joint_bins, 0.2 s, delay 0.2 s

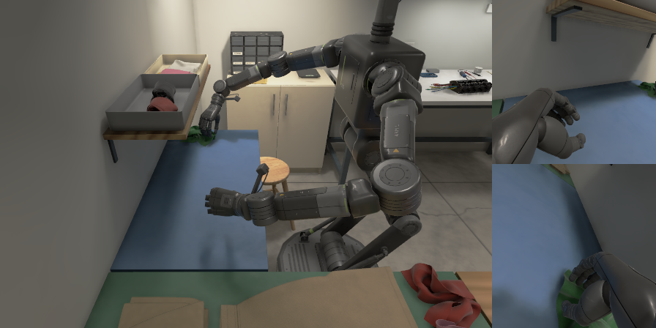R joints 68 38 -93 39 140 -52 -85, 587 -310 843, 4 9 -99, 50 86 10, 35, tips 15 23 124, 21 72 125, 4 73 125, -13 74 122, -28 76 109. L joints 36 67 -58 85 -34 28 146, 495 299 931, 6 -73 -68, -97 10 -20, 23, tips 15 -28 124, 21 -66 125, 4 -66 125, -13 -67 121, -28 -68 109. Torso joints 369. Base. Camera 431 1033 1538, -1 -84 -55, -100 1 0

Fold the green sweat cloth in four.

125 124 130 120 129 126 123 98 128 128 128 128 128 128 128 128 128 128 128 128 128 128 128 128 128 128 128 128 128 128 60 128 128 128 128 128 128 128 128 128 128 128 128 128 128 128 128 128 128 128
